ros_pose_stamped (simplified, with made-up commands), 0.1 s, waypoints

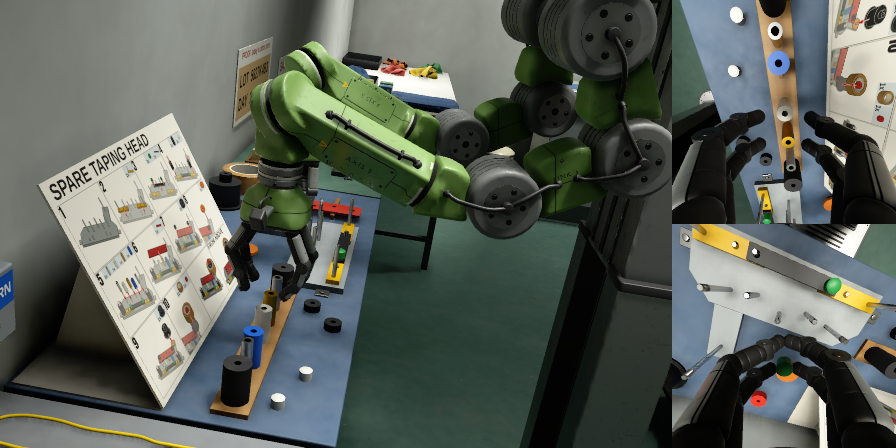R 468 -90 103, 0 0 -100, -38 93 0, 0, tips 18 -6 146, 18 7 146, -18 16 146, -18 -17 146. L 447 239 99, 0 0 -100, 99 -14 0, 43, tips 18 30 147, 18 -29 146, -18 -29 147, -18 30 147. Base. Camera 304 1093 525, 7 -93 -35, -98 -12 13
right_pose: {position: {x: 0.4683, y: -0.0898, z: 0.1028}, orientation: {x: 0.193, y: -0.981, z: -0.001, w: 0.000}}
right_gripper: {position: 0.0000}
right_thumb: {thumb_x: 0.0184, thumb_y: -0.0058, thumb_z: 0.1459}
right_index: {index_x: 0.0184, index_y: 0.0072, index_z: 0.1460}
right_middle: {middle_x: -0.0184, middle_y: 0.0165, middle_z: 0.1465}
right_ring: {ring_x: -0.0184, ring_y: -0.0167, ring_z: 0.1465}
left_pose: {position: {x: 0.4468, y: 0.2391, z: 0.0986}, orientation: {x: 0.754, y: 0.657, z: -0.002, w: 0.001}}
left_gripper: {position: 0.0428}
left_thumb: {thumb_x: 0.0184, thumb_y: 0.0297, thumb_z: 0.1465}
left_index: {index_x: 0.0184, index_y: -0.0291, index_z: 0.1464}
left_middle: {middle_x: -0.0184, middle_y: -0.0292, middle_z: 0.1466}
left_ring: {ring_x: -0.0184, ring_y: 0.0296, ring_z: 0.1467}
base: {forward: 0.0000, left: 0.0000, turn_left: 0.000}

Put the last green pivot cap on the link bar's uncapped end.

right_pose: {position: {x: 0.4696, y: -0.0883, z: 0.1024}, orientation: {x: 0.199, y: -0.980, z: -0.002, w: -0.001}}
right_thumb: {thumb_x: 0.0184, thumb_y: -0.0031, thumb_z: 0.1448}
right_index: {index_x: 0.0184, index_y: 0.0046, index_z: 0.1445}
right_middle: {middle_x: -0.0184, middle_y: 0.0117, middle_z: 0.1450}
right_ring: {ring_x: -0.0184, ring_y: -0.0119, ring_z: 0.1450}
left_pose: {position: {x: 0.4480, y: 0.2405, z: 0.0976}, orientation: {x: 0.755, y: 0.656, z: 0.001, w: -0.001}}
left_thumb: {thumb_x: 0.0184, thumb_y: 0.0290, thumb_z: 0.1464}
left_index: {index_x: 0.0184, index_y: -0.0290, index_z: 0.1463}
left_middle: {middle_x: -0.0184, middle_y: -0.0288, middle_z: 0.1464}
left_ring: {ring_x: -0.0184, ring_y: 0.0290, ring_z: 0.1465}
base: {forward: -0.0340, left: -0.0270, turn_left: 0.000}
